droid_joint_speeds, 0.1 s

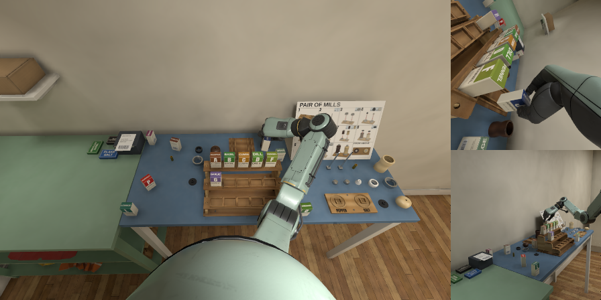R joints 28 36 79 55 -98 -101, 725 -132 200, 51 9 -85, 12 98 18, 13, tips 20 34 148, 21 77 149, 9 54 76, -13 51 67. Torso joints 722. Base. Head 5 50. Camera 107 6 837, 64 5 -77, 8 -100 0

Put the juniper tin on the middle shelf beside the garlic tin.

[-0.18, -0.30, 0.98, -0.38, 0.16, 0.99, 1.00, 0.000, 0.000, 0.000, 0.000, 0.000, 0.000, 0.000, 0.000, 0.000, 0.000, 0.000, 0.000, 0.000, 0.000, 0.000, 0.00, 0.00, 0.00]
